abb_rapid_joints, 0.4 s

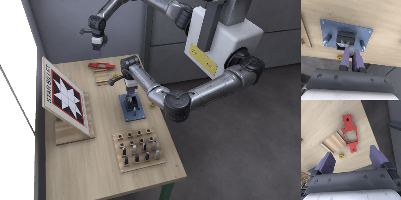R joints 113 72 -125 105 93 -75 67, 465 -452 139, 0 0 -100, -60 -80 0, 94. L joints 83 4 -93 93 84 -87 74, 449 -96 117, -1 -1 -100, -25 -97 1, 12. Torso joints 336. Camera 862 683 1034, -38 -55 -75, -86 51 7
T_ROB_R: MoveAbsJ [113.0,72.0,-125.3,104.6,93.4,-75.3,66.9], vmax, fine, tool0;
T_ROB_R: g_MoveTo 93.9;
T_ROB_L: MoveAbsJ [83.5,4.0,-92.7,92.5,83.7,-86.8,74.3], vmax, fine, tool0;
T_ROB_L: g_MoveTo 12.1;
Set_torso [336.4];

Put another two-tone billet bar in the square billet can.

T_ROB_R: MoveAbsJ [112.9,72.0,-125.3,104.5,93.4,-75.3,66.9], vmax, fine, tool0;
T_ROB_L: MoveAbsJ [81.7,3.6,-95.1,90.9,81.9,-84.3,73.5], vmax, fine, tool0;
T_ROB_L: g_MoveTo 9.1;
